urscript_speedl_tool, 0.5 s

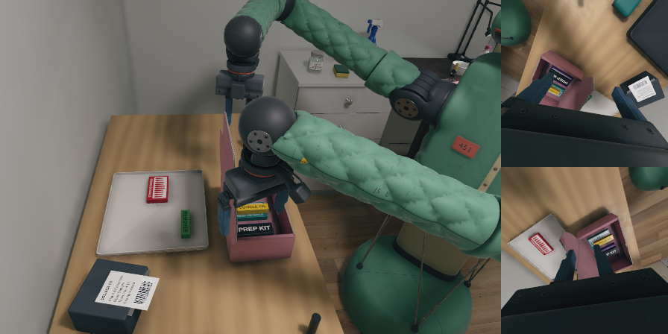R 3 466 785, -1 100 -8, 99 0 -12, 34. L 40 483 468, -3 100 7, -86 1 -52, 110. Base. Camera 702, 5 61 79, 100 -8 0

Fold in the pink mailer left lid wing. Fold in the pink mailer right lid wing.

speedl(in_tool([0.010, -0.073, -0.006, -0.03, -0.02, -0.47]), a=5) # right
rq_move(176) # right
speedl(in_tool([-0.039, 0.037, -0.032, 0.03, -0.02, 0.64]), a=5) # left
rq_move(0) # left
set_base([0.000, 0.000, 0.000])
